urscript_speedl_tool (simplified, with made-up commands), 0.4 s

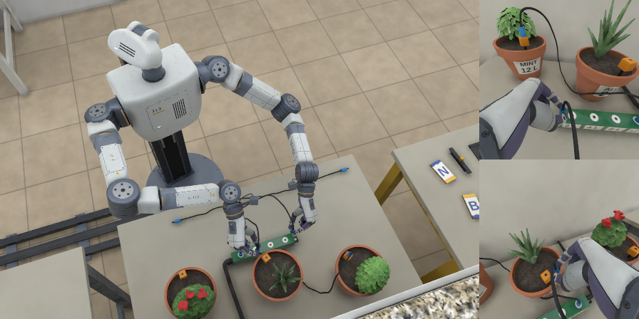R 39 1306 388, 60 77 -23, -36 0 -93, 2, tips 15 35 123, 16 59 125, 6 45 63, -10 43 56, -22 41 51. L 187 1442 504, -51 76 -40, -62 0 78, 3, tips 15 -33 125, 16 -58 126, 7 -45 63, -11 -43 56, -22 -42 51. Base. Camera 1540, -1 87 49, 100 1 0

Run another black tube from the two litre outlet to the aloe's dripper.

right: speedl(in_tool([0.006, 0.001, 0.007, 0.00, 0.00, 0.00]), a=5)
right: rq_move(255)
right: set_thumb([0.004, 0.014, -0.008])
right: set_index([0.004, -0.014, -0.008])
right: set_middle([0.000, 0.000, 0.000])
right: set_ring([0.000, 0.000, 0.000])
right: set_little([0.000, 0.000, 0.000])
left: speedl(in_tool([0.005, 0.000, 0.006, 0.00, 0.00, 0.00]), a=5)
left: rq_move(255)
left: set_thumb([-0.001, -0.007, -0.005])
left: set_index([0.001, 0.007, -0.004])
left: set_middle([0.000, 0.000, 0.000])
left: set_ring([0.000, 0.000, 0.000])
left: set_little([0.000, 0.000, 0.000])
set_base([0.000, 0.000, 0.000])
